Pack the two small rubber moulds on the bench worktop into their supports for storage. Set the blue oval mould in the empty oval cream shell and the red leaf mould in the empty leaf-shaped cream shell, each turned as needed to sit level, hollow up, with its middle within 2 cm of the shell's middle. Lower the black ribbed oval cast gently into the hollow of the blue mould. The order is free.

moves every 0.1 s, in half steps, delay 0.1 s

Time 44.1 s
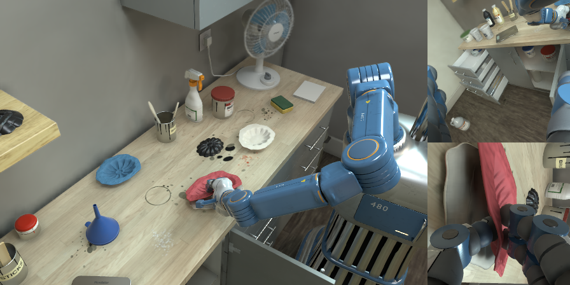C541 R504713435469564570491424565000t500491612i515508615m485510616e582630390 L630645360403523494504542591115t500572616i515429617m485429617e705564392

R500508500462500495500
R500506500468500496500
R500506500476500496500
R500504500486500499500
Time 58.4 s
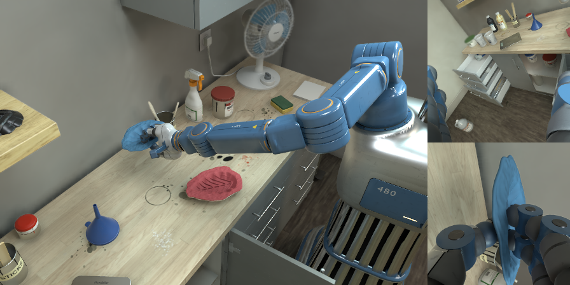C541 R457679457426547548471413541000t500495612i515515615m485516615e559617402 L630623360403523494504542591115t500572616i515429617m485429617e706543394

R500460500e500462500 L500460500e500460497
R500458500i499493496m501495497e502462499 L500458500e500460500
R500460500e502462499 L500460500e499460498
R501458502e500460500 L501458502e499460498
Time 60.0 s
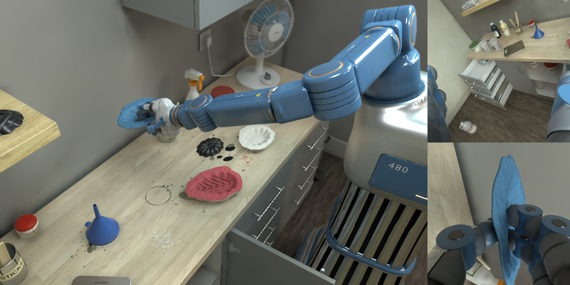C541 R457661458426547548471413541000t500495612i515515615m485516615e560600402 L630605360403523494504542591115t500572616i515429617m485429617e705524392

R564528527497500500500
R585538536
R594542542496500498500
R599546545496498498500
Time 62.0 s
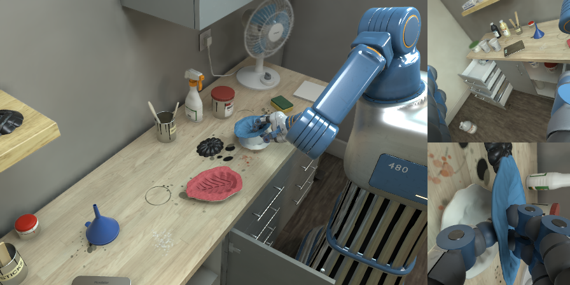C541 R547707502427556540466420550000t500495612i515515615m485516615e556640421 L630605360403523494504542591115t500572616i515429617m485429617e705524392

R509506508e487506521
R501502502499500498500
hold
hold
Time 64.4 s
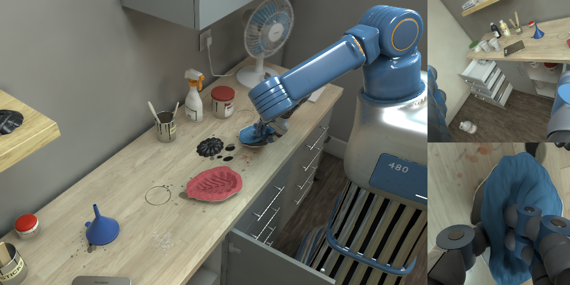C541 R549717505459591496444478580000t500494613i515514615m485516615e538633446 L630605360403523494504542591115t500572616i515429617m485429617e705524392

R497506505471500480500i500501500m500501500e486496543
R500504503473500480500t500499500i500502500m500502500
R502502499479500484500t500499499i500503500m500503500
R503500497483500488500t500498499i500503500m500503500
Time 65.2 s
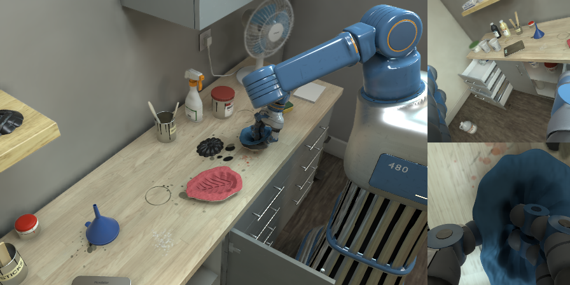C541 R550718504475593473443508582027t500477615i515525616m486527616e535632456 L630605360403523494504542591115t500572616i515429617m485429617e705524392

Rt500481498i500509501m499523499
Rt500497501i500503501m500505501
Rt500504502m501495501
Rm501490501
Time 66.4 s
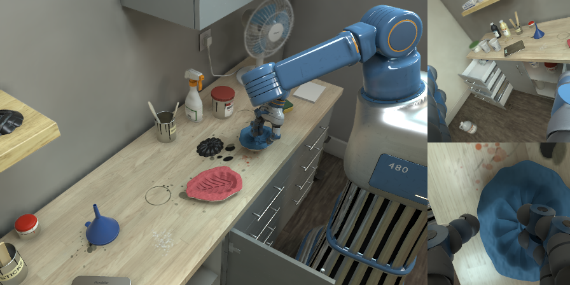C541 R546708504474593476448507585029t500473616i515523618m485527618e533625453 L630605360403523494504542591115t500572616i515429617m485429617e705524392

R398472502516538500500m500494500e492428447
R384484498517544502500t500502499m500499499e499434446
R380492496517544504500t500505498i500495498m500496499e503440451
R381500492518544509500t500501500i500499500m500499500e503444463
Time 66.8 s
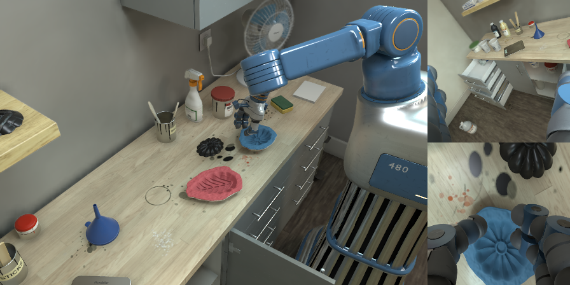C541 R522704504468595496476496597021t500478615i515520617m485523617e532610442 L630605360403523494504542591115t500572616i515429617m485429617e705524392

R386506491517544512500t500503499i500497499m500497499e495432494
R391508500516544513500t500505498i500496498m500495498e488432526
R401504509513540513500t500499500i500501500m500500501e487448537
R426502512510530510500t500498501i500503501m500500501e490474535
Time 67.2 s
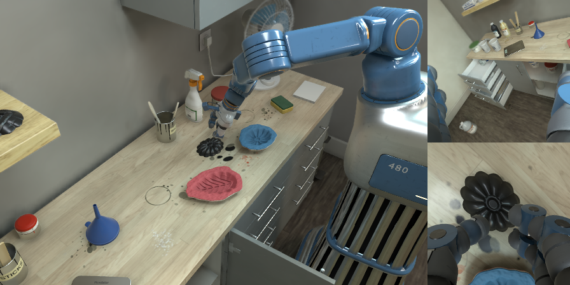C541 R500706503463591516505485599015t500481614i515517616m485520616e530598445 L630605360403523494504542591115t500572616i515429617m485429617e705524392

R454502507506520508500e493486526
R480500504504510505500i500502501
R494498502t500499501
hold
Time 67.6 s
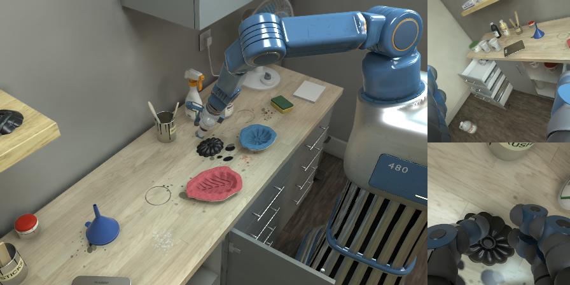C541 R492706505461589524518481597019t500479615i515520617m485521617e530595449 L630605360403523494504542591115t500572616i515429617m485429617e705524392

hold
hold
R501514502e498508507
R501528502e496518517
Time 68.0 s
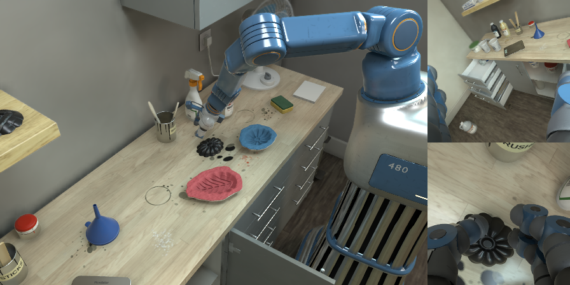C541 R492706505461589524518481597020t500478616i515520617m485521617e529596449 L630605360403523494504542591115t500572616i515429617m485429617e705524392

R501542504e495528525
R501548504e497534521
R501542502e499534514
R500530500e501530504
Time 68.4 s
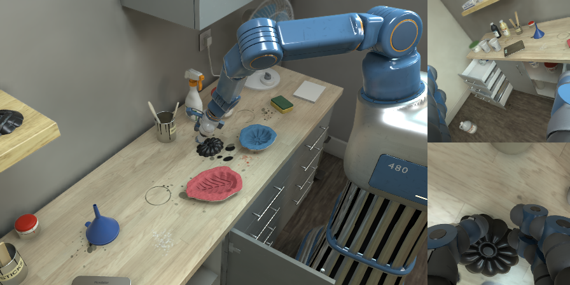C541 R492716505461589524518481597020t500478616i515520617m485521617e529603453 L630605360403523494504542591115t500572616i515429617m485429617e705524392

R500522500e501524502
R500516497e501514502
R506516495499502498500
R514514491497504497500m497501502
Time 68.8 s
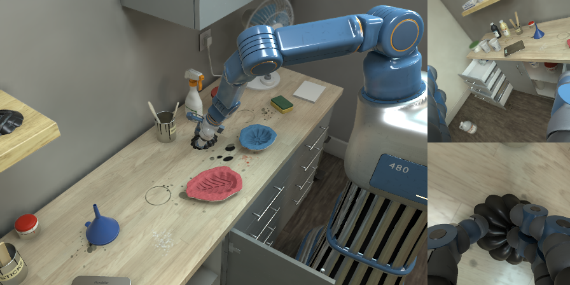C541 R492718506462589526519480596019t500478616i515520617m490520616e529605453 L630605360403523494504542591115t500572616i515429617m485429617e705524391

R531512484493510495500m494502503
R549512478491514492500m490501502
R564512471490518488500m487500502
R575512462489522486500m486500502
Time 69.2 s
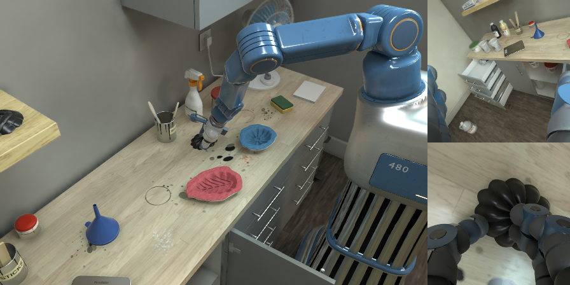C541 R500720502468591525525483595020t500478616i516520617m490521618e529602452 L630605360403523494504542591115t500572616i515429617m485429617e705524391

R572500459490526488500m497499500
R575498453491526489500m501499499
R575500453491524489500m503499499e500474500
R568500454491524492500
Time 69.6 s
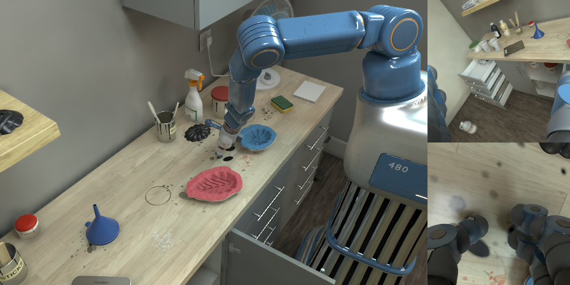C541 R516720493480595523541486590020t500478616i515520617m483521618e529596450 L630605360403523494504542591115t500572616i515429617m485429617e705524391

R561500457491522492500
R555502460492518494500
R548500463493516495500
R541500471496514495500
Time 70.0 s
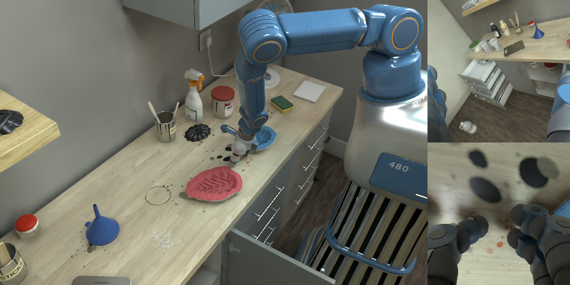C541 R529720483488597520554489583020t500478616i515520617m485520617e530594448 L630605360403523494504542591115t500572616i515429617m485429617e704524391

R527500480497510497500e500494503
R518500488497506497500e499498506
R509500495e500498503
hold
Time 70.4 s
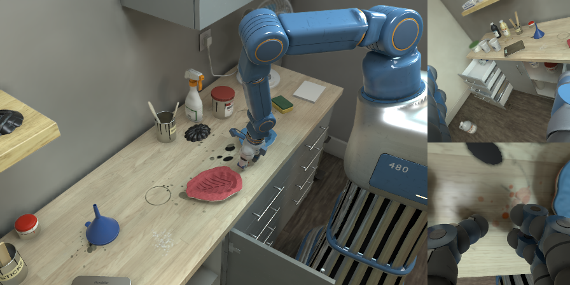C541 R535720479492598518559490580020t500478616i515520617m485520617e530593448 L630605360403523494504542591115t500572616i515429617m485429617e705524392

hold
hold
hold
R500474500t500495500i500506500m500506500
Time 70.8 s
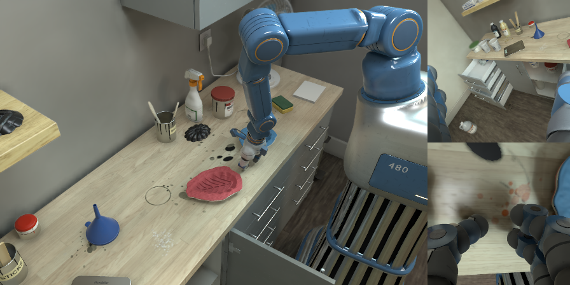C541 R534720479492598518559490580020t500478616i515520617m485520617e530593448 L630605360403523494504542591115t500572616i515429617m485429617e705524392

R498448501t500489500i500511500m500511500
R492440512500488500500t500484500i500516500m500516500
R482448522500474497500t500481500i500518500m500518500
R470470535501460494500t500480500i500520500m500520500
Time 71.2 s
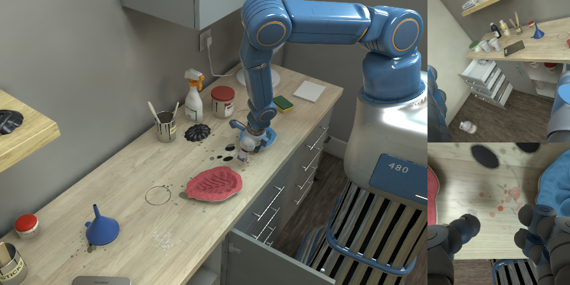C541 R532708482491598517548489587052t500462616i515536617m485536618e531581451 L630605360403523494504542591115t500572616i515429617m485429617e705524392

R457490546502446493500t500480500i500521500m500521500
R454498551502440493500t500480500i500521500m500521500
R454498551502440493500t500480500i500520500m500521500
R454498551502442493500t500482499i500520499m500518500e496500555
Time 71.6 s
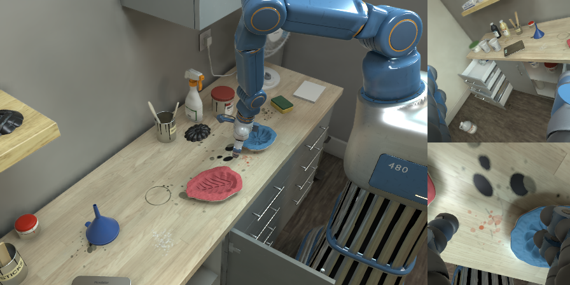C541 R522708493489598514505486599098t500438617i515559618m485559619e529580463 L630605360403523494504542591115t500572616i515429617m485429617e705524392

R454498551502442493500t500488499
R454498551503440495500i500509499m500507499
R456500550503440495500t500496499m500504499
R460504546502440496500
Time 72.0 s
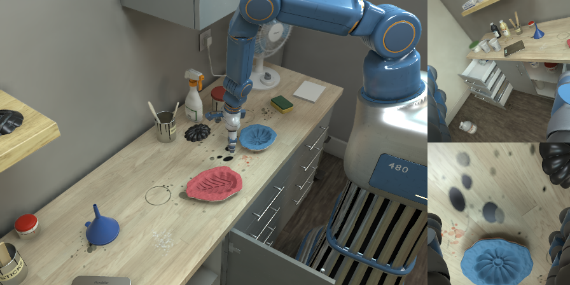C541 R512708504488599511461485591115t500429616i515571617m485569618e530580478 L630605360403523494504542591115t500572616i515429617m485429617e705524392

R463508543502442496500
R468510540503446497500
R468508540504448499500
R468510537503448497500
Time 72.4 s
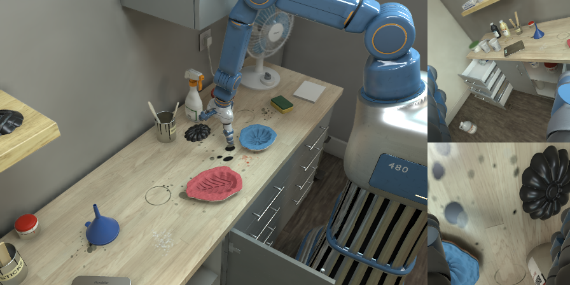C541 R507709510487599509434484573115t500428615i515571617m485570617e535582500 L630605360403523494504542591115t500572616i515429617m485429617e705524392

R496502495500498500500 L497498505
hold
hold
R499500496500498500500 L499500498
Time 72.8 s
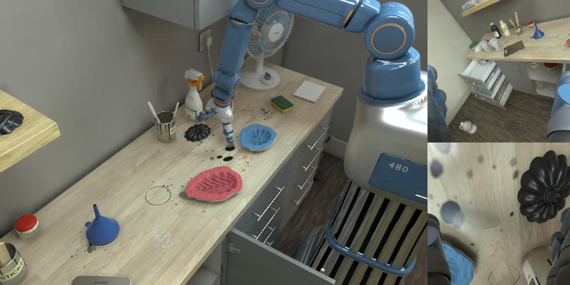C541 R506710510487599509434484573115t500428615i515571617m485570617e535582499 L630605360403523494504542591115t500572616i515429617m485429617e705524392

hold
R503502497499500498500t500502500i500496500m500497500
R512508493500504500500t500509500i500491500m500491500
R505502496505504506500t500512500i500488500m500488500e463506383
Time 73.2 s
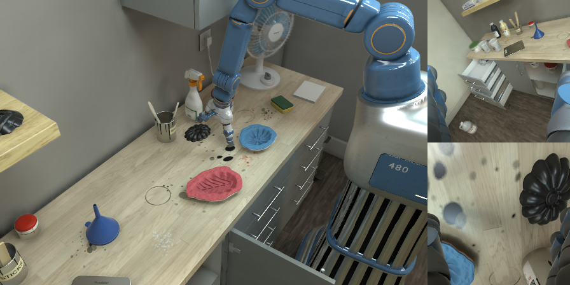C541 R508711509487599509434485574114t500431616i515567618m485567618e533582495 L630605361403523494504542591115t500572616i515429617m485429617e705524392

R494492492508504509500t500512500i500488500m500489500e469508378
R495490497510506512500t500511500i500489500m500490500e481516389
R502494493515512518500t500511500i500489500m500489500e486536361
R501492492522516526500t500511500i500489500m500489500
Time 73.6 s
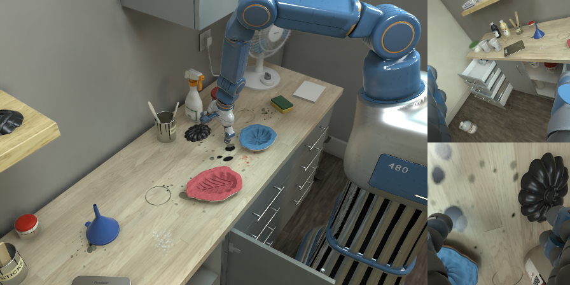C541 R507709508478596517440473575087t500444616i515553618m485554618e528586468 L630605361403523494504542591115t500572616i515429617m485429617e705524392

R493488495520522533500t500511500i500489500m500489500
R488494502514528535500t500511500i500488500m500489500
R486498511509530536500t500511500i500488500m500489500
R486498514505530537500t500512500i500488500m500488500
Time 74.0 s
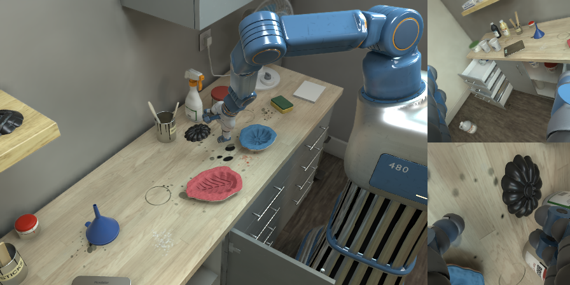C541 R504708508458584535469450581059t500458616i515540618m485540618e530597446 L630605360403523494504542591115t500572616i515429617m485429617e705524391

R486498514502530540500t500512500i500488500m500488500e516552456
R486500511502528540500t500513500i500487500m500487500e518558459
R485500510500526541500t500513499i500487499m500487499
R483500511498524541500t500513499i500487499m500486499
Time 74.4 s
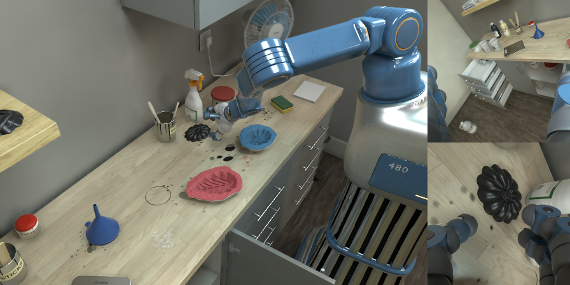C541 R501707510445570545498445584035t500470616i515528618m485529618e533609438 L630605360403523494504542591115t500572616i515429617m485429617e705524392

R483500514496522542500t500513499i500487499m500486499
R486500514496522542500t500502499i500498499m500497499
R488500510497518534500t500508496i500494497m500493497
R492498506498512525500t500503500i500496500m500496500
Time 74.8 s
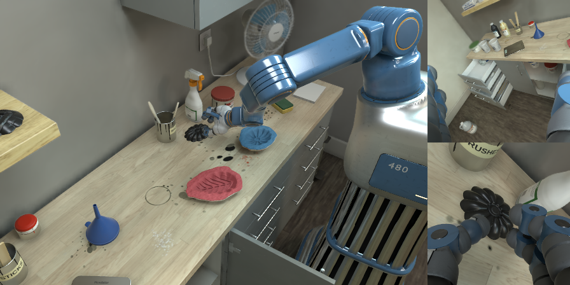C541 R498707513434554552526451583017t500480615i515519616m485519617e536617437 L630605360403523494504542591115t500572616i515429617m485429617e705524392

R495498504499506514500i500497501
Rt500501502i500498501m500497501
Rt500502499i500498499m500497499
Rt500509495i500492496m500492496 L500500500
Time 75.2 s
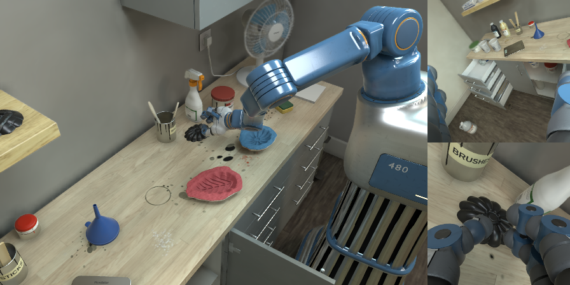C541 R497707513432550554532454583010t500483615i515516617m485515617e536619437 L630605360403523494504542591115t500572616i515429617m485429617e705524392

Rt500501500i500499500m500499500
R492504506t500504499i500497499m500497499
R483508514498500501500t500505497i500496498m500495497
R472514523t500498502i500501501m500502501e495516525
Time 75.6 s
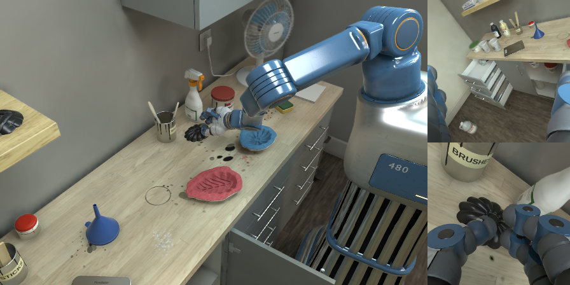C541 R495709515432550554532454583000t500489613i515511615m485510615e535619439 L630605360403523494504542591115t500572616i515429617m485429617e705524392

R462518529496500501500i500502502e492516535
R456520534494500502500e492518543
R454520533e493518545
R460520528496500501500e495520541
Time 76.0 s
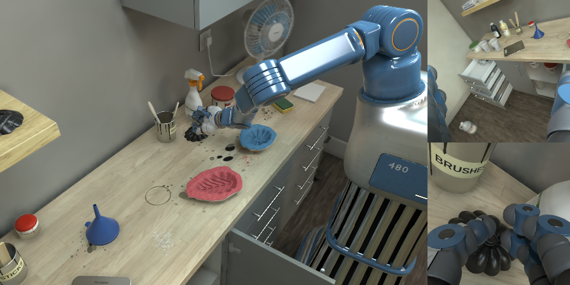C541 R485713522431551552533457584006t500485616i515514617m485514617e534624447 L630605360403523494504542591115t500572616i515429617m485429617e705524392

R471522521
R485524513t500499500
R494524505
R498520501
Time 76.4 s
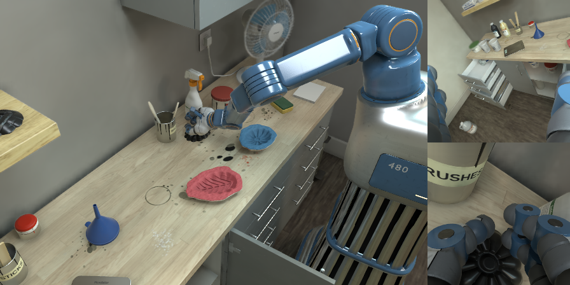C541 R482718525431551552533458585007t500484616i515514617m485514617e534628453 L630605360403523494504542591115t500572616i515429617m485429617e705524392

R502514499
R509512495497504497500
R518510490495508491500
R530510480494512484500
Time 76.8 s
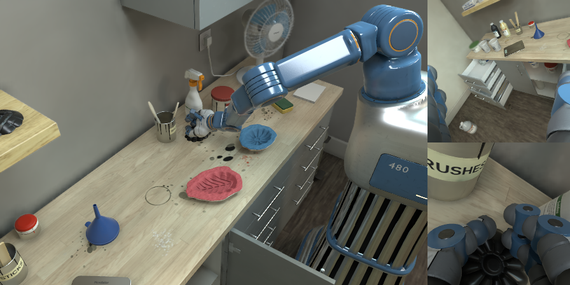C541 R483719524434553552534459585005t500486614i515514617m485514617e534628452 L630605360403523494504542591115t500572616i515429617m485429617e705524392

R540510472493518479500t500496502
R544508469491518479500
R546508465488518482500t500495503
R545508463483518483500t500494503
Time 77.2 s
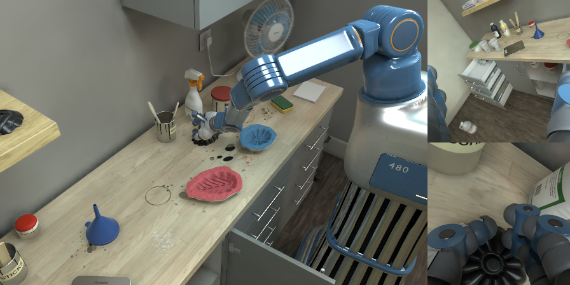C541 R492719517450567555541462583005t500486615i515514617m485514617e532619448 L630605360403523494504542591115t500572616i515429617m485429617e705524392

R543508461483516483500
R537506467486512486500t500494503e497470490
R530506473490510488500t500494503
R517506483t500494503
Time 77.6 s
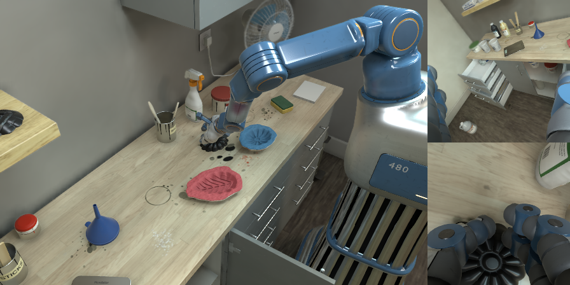C541 R498719511460575553544466583007t500485616i515514617m486514617e531611446 L630605360403523494504542591115t500572616i515429617m485429617e705524392

Rm499501500
R506506498499502498500t500495502
R504506499m499500500
R504506499499500498500t500493501i500503500m499502500
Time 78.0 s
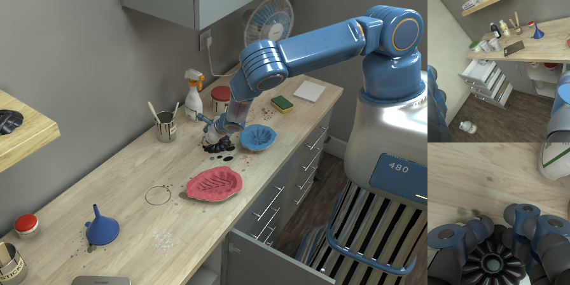C541 R499719510461576552545466582008t500483616i515514617m485515617e531611446 L630605360403523494504542591115t500572616i515429617m485429617e705524392

R504506499496496498500t500489501i500507500m499507500
R503504500492494499500t500488501
R507502496484492500500t500489501m500505500
R512502490482490500500
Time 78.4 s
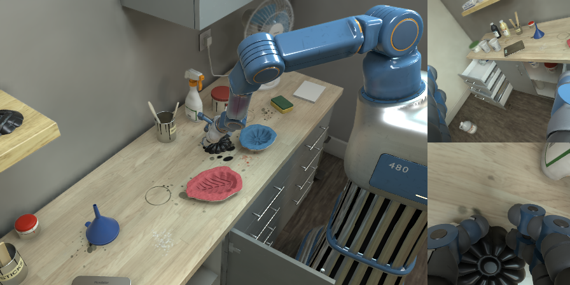C541 R500720510459579546542472586022t500475616i515519617m484520617e529606453 L630605360403523494504542591115t500572616i515429617m485429617e705524392

R523502478485496497500
R533502465489502493500
R543502454490506490500t500499500
R549502449490510490500t500499499
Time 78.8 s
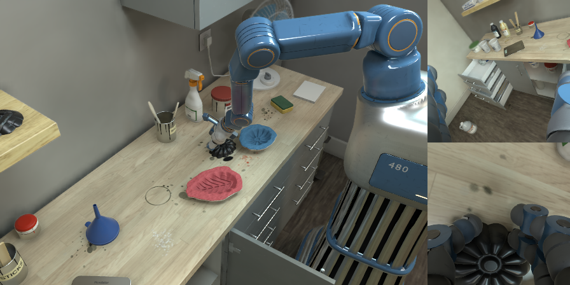C541 R508720502464585537542479588027t500472617i515521617m485521617e528601457 L630605360403523494504542591115t500572616i515429617m485429617e705524392

R552500447492508491500t500506498i500496499m500497499
R554500443492504491500t500511496i500493497m500494497
R552500444491502492500t500509497i500494498
R551500445492502494500i500497499m500497499e507492471
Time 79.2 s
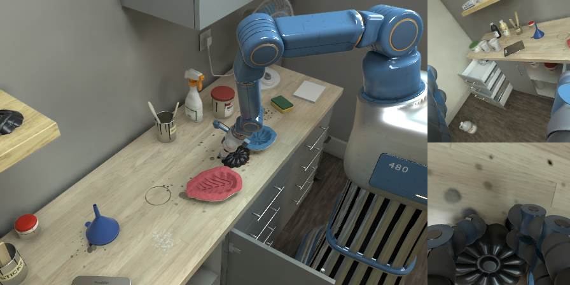C541 R519720490470590533544482588014t500480614i515516615m485517615e529597452 L630605360403523494504542591115t500572616i515429617m485429617e705524392

R546500449494502492500m500498500
R543500452494500492500t500502500
R538500458495500494500t500497503i500505502m500504502
R535500464496500495500
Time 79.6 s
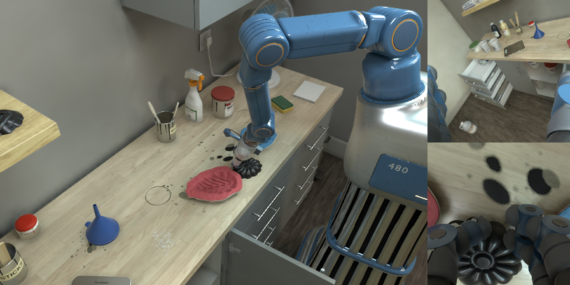C541 R528720481475592530543483589013t500481614i515516616m485516616e530595446 L630605360403523494504542591115t500572616i515429617m485429617e705524392

R525500471
R516500482499500498500t500498501
R508500491
hold
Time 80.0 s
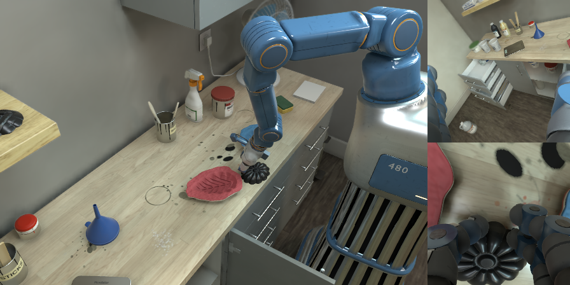C541 R532720476476593529543484589019t500478616i515520617m485520617e531595443 L630605360403523494504542591115t500572616i515429617m485429617e705524392

hold
hold
R507500496
R514500491
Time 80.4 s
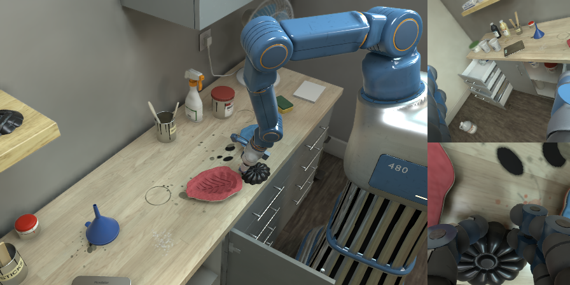C541 R532720476476593529543484589020t500478616i515520617m485520617e531595443 L630605360403523494504542591115t500572616i515429617m485429617e705524392

R521500485
R526500481
R524500482
R518498488
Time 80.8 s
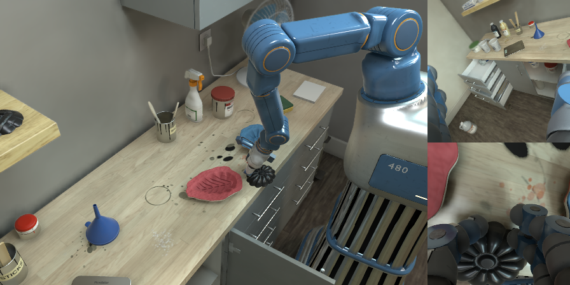C541 R537720472476593529543484589020t500478616i515520617m485520617e532596440 L630605360403523494504542591115t500572616i515429617m485429617e705524392

R509488495
R502474499
R498468501
R498468501
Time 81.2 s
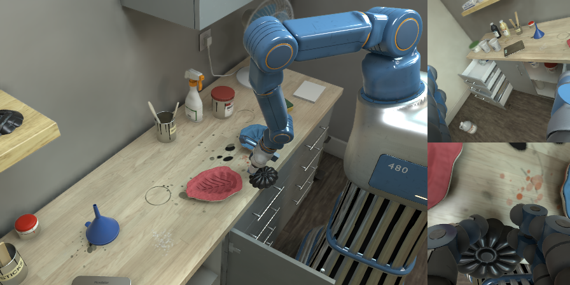C541 R538715471476593529543484589020t500478616i515520617m485520617e533592439 L630605360403523494504542591115t500572616i515429617m485429617e705524392

R501480502
Re500494500
hold
hold
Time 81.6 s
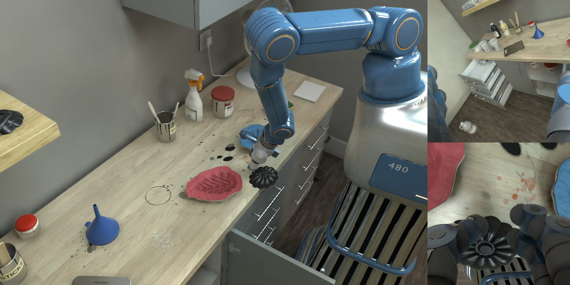C541 R538713472476593529543484589020t500478616i515520617m485520617e533589439 L630605360403523494504542591115t500572616i515429617m485429617e705524392

R506498495500486497500t500497500i500503500m500503500e505504488
R515496490505470493500t500492500i500509500m500509500
R526494481511452491500t500487500i500514500m500514500
R532494476515438490500t500483500i500517500m500518500
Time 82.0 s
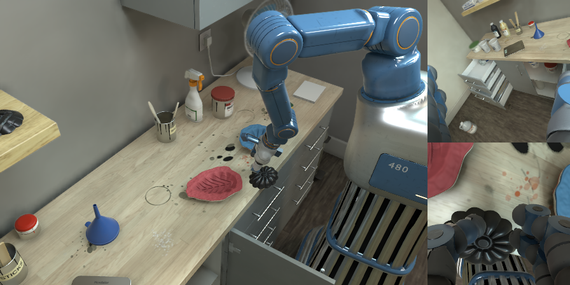C541 R541712469474593527522479595032t500472616i515526617m485526617e535590433 L630605361403523494504542591115t500572616i515429617m485429617e705524392

R535496474517432489500t500481500i500519500m500520500
R536500475518430488500t500481500i500520500m500520500
R536504475520430489500e556534417
R535506474518432490500e566538417
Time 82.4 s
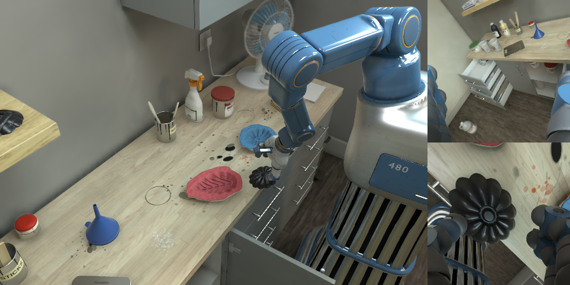C541 R550712463468592524464465586075t500450616i515547618m485548617e545596417 L630605360403523494504542591115t500572616i515429617m485429617e705524392

R535508474521432491500
R535510476522436492500
R527514483523448502500
R518520488523462515500
